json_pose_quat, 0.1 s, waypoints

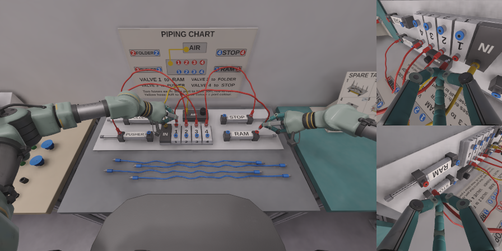R 552 -343 135, 47 54 -70, 52 46 71, 0, tips 0 -2 146, 7 4 148, -7 4 147. L 598 64 138, 41 -59 -69, -40 56 -72, 0, tips 0 4 143, 7 -1 147, -7 -2 147. Base. Head 0 50. Camera 104 -2 670, 64 0 -77, 0 -100 0
{"right": {"position": [0.552, -0.343, 0.135], "rotation": [0.119, 0.361, 0.847, 0.371], "gripper": 0.000, "thumb": [0.000, -0.002, 0.146], "index": [0.007, 0.004, 0.148], "middle": [-0.007, 0.004, 0.147]}, "left": {"position": [0.598, 0.064, 0.138], "rotation": [0.116, -0.278, 0.876, -0.376], "gripper": 0.000, "thumb": [0.000, 0.004, 0.143], "index": [0.007, -0.001, 0.147], "middle": [-0.007, -0.002, 0.147]}, "base": [0.000, 0.000, 0.000], "head": [0.000, 0.874]}

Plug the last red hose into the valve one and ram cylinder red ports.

{"right": {"position": [0.555, -0.344, 0.135], "rotation": [0.121, 0.361, 0.847, 0.370], "gripper": 0.045, "thumb": [0.000, 0.024, 0.125], "index": [-0.029, -0.017, 0.112], "middle": [0.029, -0.017, 0.113]}, "left": {"position": [0.602, 0.064, 0.138], "rotation": [0.118, -0.279, 0.876, -0.375], "gripper": 0.038, "thumb": [0.000, -0.016, 0.129], "index": [-0.027, 0.016, 0.115], "middle": [0.029, 0.017, 0.113]}, "base": [0.000, 0.000, -0.001]}
